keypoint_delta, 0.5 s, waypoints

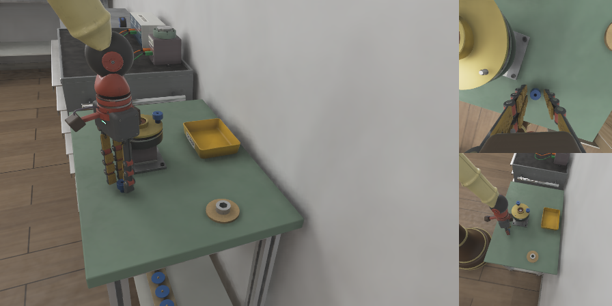R -200 471 600, -1 100 0, 72 0 -69, 38. Camera 507, 5 54 84, 100 -9 0

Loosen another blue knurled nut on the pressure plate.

R499436500527501516475500484
